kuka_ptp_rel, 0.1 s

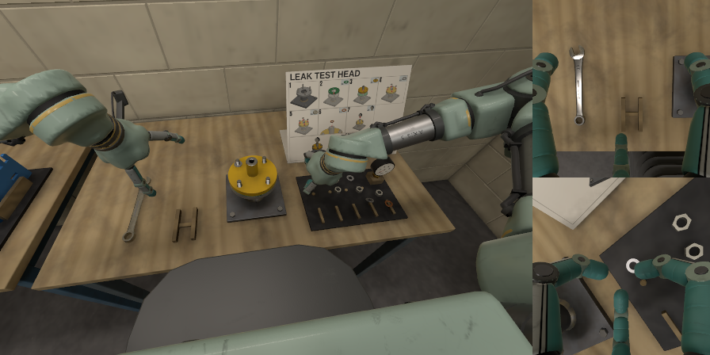R joints 100 45 -124 130 -154 78 56, 478 -214 887, 46 0 -89, -83 -34 -43, 33, tips 0 -24 132, 21 12 133, -21 12 133. L joints 108 51 -100 132 -138 97 -7, 478 214 1030, 48 0 -88, 43 -87 23, 142, tips 0 82 147, 71 -41 147, -71 -41 147. Torso joints 363. Base. Head -8 52. Camera 100 -11 1391, 61 -9 -79, -14 -99 0

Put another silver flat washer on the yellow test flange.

R: PTP_REL {A1 0.15, A2 -0.11, A3 -0.50, A4 -0.18, A5 -0.05, A6 -0.48, A7 0.36}
R: GRIP(32.8)
L: PTP_REL {A1 -0.12, A2 -0.01, A3 -0.05, A4 0.03, A5 -0.14, A6 -0.05, A7 0.09}
L: GRIP(141.7)
SET_torso({t1 0.9})
